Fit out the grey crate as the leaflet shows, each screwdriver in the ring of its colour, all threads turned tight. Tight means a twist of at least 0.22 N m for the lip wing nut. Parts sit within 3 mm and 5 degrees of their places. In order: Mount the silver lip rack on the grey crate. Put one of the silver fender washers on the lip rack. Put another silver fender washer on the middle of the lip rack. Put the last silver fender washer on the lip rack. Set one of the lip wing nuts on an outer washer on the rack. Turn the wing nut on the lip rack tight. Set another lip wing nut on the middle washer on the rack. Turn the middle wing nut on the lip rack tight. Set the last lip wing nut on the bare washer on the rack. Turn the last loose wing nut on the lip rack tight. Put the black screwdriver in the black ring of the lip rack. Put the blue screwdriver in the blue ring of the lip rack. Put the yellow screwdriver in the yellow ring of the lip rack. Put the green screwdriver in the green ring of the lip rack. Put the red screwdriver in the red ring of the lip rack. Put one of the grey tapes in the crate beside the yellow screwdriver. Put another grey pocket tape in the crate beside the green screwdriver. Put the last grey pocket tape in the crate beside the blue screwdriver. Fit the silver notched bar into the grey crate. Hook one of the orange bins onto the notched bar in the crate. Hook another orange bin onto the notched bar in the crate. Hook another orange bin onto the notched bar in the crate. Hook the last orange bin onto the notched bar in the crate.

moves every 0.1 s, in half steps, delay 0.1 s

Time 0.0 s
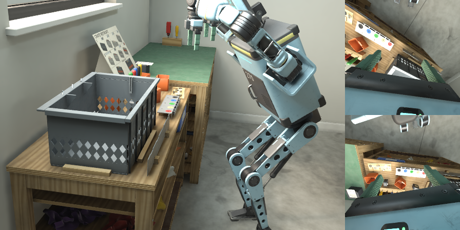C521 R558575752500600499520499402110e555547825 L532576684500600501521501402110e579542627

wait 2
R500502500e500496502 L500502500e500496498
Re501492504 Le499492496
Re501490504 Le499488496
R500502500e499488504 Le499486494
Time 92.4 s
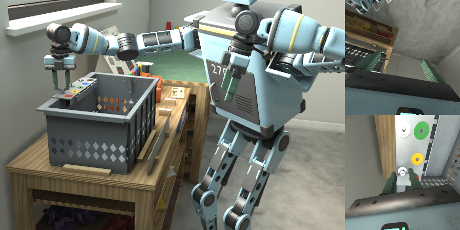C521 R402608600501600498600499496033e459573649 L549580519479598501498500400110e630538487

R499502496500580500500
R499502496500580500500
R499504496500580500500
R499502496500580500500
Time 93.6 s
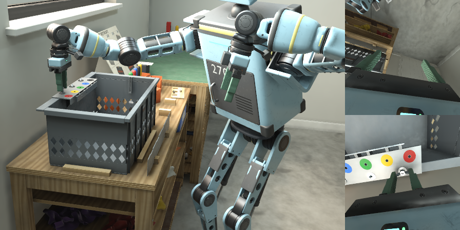C521 R402609600501600498474498403033e461577645 L549580519479598501498500400110e630538487

R498502498502580500500
R498504498502580500500
R498502498502580500500
R498502498502580500500
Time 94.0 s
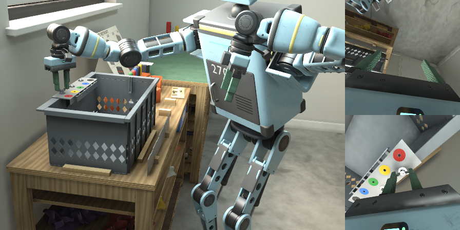C521 R402609600501600498425500434033e462578643 L549580519479598501498500400110e630538487

R498502498502580500500
R500504498500578500500
R500502498500580500500
R500502498500582500500
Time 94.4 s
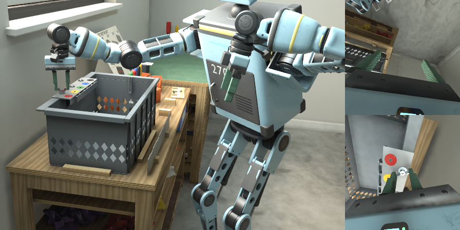C521 R402609600501600498401501487033e463579640 L549580519479598501498500400110e630538487

R500502498500580500500
R500502498500576500500
R500504498500566500500
R500504498500550500500
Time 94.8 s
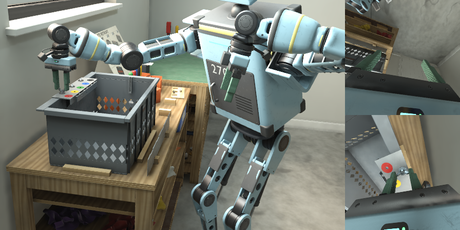C521 R401609600501600498409502541033e464580638 L549580519479598501498500400110e630538487

R500504498500528500500
hold
hold
R500500500500500500500
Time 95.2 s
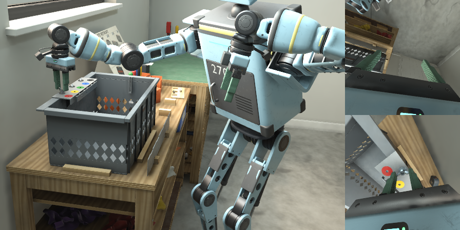C521 R401609600501600498414502552033e464580638 L549580519479598501498500400110e630538487

hold
hold
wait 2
R500502498500482500511
R500504498500460500500
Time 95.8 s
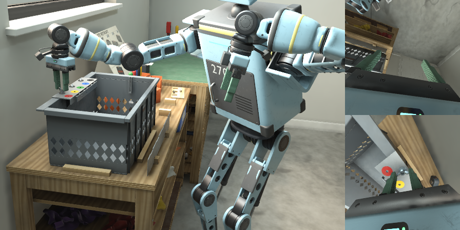C521 R401609600501600498414502551033e464580638 L549580518479598501498500400110e630538487

R500508498500426500500
R500508500500398500500
R500506500500382500500
R500506502500380500500
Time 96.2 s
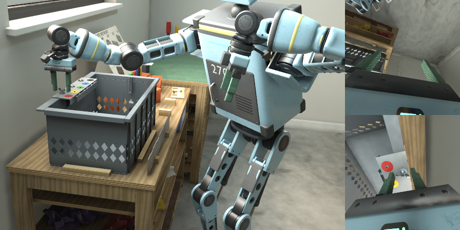C521 R402610600501600498400501492044e463580640 L549580518479598501498500400110e630538487

R500506500500378500500
R502506500498380500500
R500504500498380498500
R500504500500380500500
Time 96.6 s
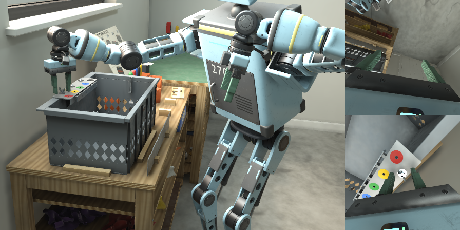C521 R402611600501600498444499417044e462580643 L549580518479598501498500400110e630538487

R500500500500380500500
R500502500500380500500
R500500500498380500500
R500500500498380500500
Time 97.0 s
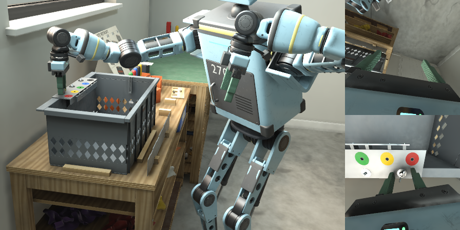C521 R402612600501600498529498404044e461579645 L549580518479598501498500400110e630538487

R500500500500378500500e492486515
R500500500500380500500
R500500502500378500500
R500500500500378500500
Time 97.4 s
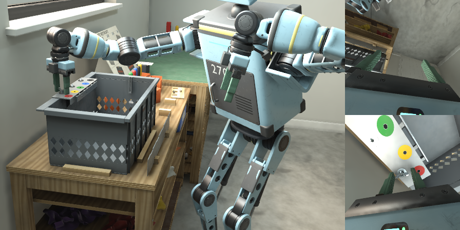C521 R402612600501600498588499453044e460576648 L549580518479598501498500400110e630538487

R500500500500380500500
R500500500498380498500
R500500500498380498500
R500500500498378500500
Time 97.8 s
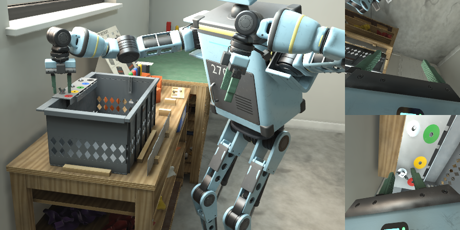C521 R402612600501600498586500550044e459574649 L549580518479598501498500400110e630538487

R500500500500380502500
R500500500500384502500
R500500500500412500500
R500500500500448498463
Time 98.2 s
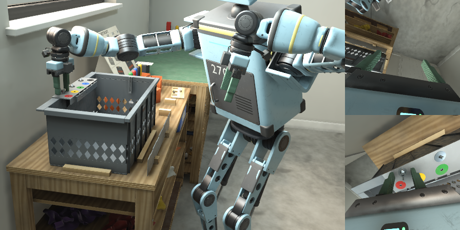C521 R402612600501600498519501598044e458573651 L549580518479598501498500400110e630538487

R500500500500488500500
R500500500500524500500
R500500500500568500500
R500500498500600500500
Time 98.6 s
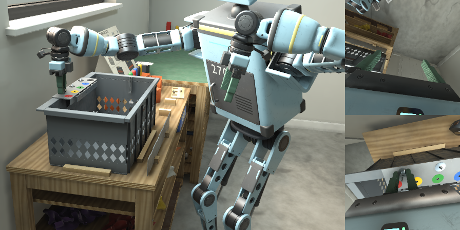C521 R402612600501600499520501598012e459573650 L549580518479598501498500400110e630538487

R500500498500614500500
R500500498500618500500
R500500498500618500500e502504498
R500500498502618500500
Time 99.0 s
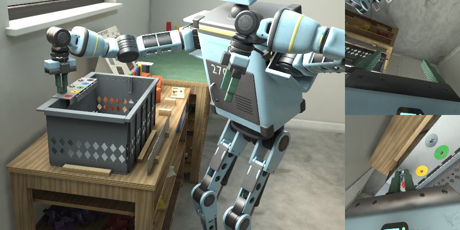C521 R402612600501600498586500551012e459575649 L549580518479598501498500400110e630538487

R500500498502620500500
R502500498502618500500
R502500498500618500500
R502500498500618500500
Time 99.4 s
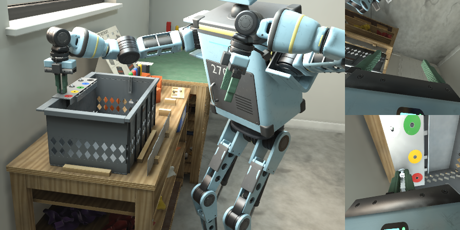C521 R402612600501600498597499477012e460576648 L549580518479598501498500400110e630538487

R502500498500618500500
R502498498500618500500
R502498498502618500500
R502498498502620500500
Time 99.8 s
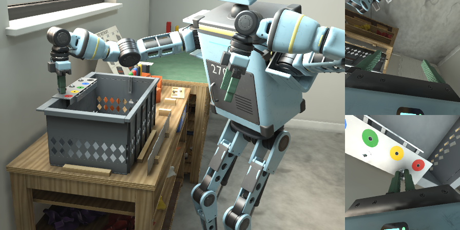C521 R401612600501600498535498406012e461579645 L549580518479598501498500400110e630538487

R502498498500620500500e503502492
R501498496500618500500
R501498496500616500500
R501498496500618500500
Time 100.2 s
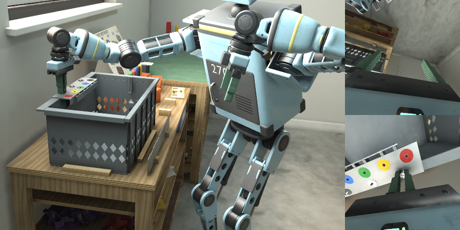C521 R401612600501600498450499413012e462580643 L549580519479598501498500400110e630538487

R501498496500618500500
R501498496500618500500
R501498496500616500500
R501496496500618500500
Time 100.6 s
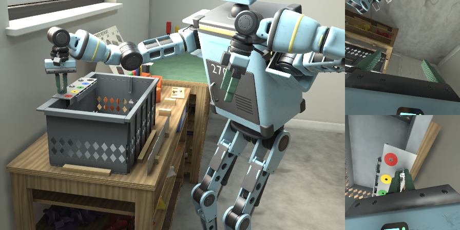C521 R402612600501600498404501472012e463581641 L549580519479598501498500400110e630538487

R501496496500616500500
R501496496500612500500
R501496496500582500500e503500492
R499496496500550500500
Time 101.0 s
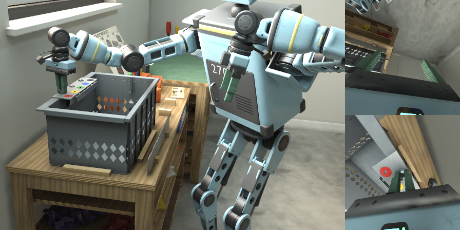C521 R402612600501600498421502561012e465582637 L549580519479598501498500400110e630538487

R499496496500524500500
hold
hold
R500500500500500500500
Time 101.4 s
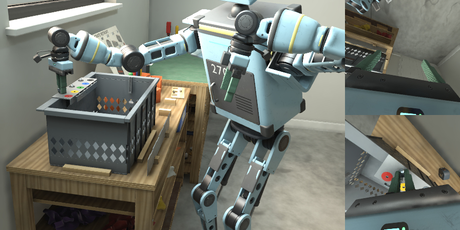C521 R402612600501600498431502573012e465582637 L549580519479598501498500400110e630538487

hold
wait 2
R500498498500472500532
R499496496500444500500
R499496496498414500500
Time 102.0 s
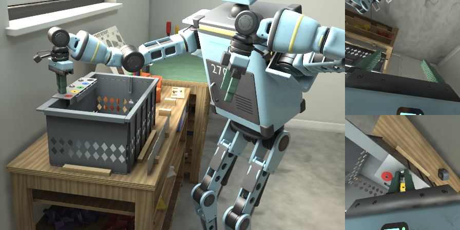C521 R402612600501600498422502563023e465581637 L549580518479598501498500400110e630538487

R500500500498392500500
R500502502500382500500
R500502500500378500500
R500500500498378500500
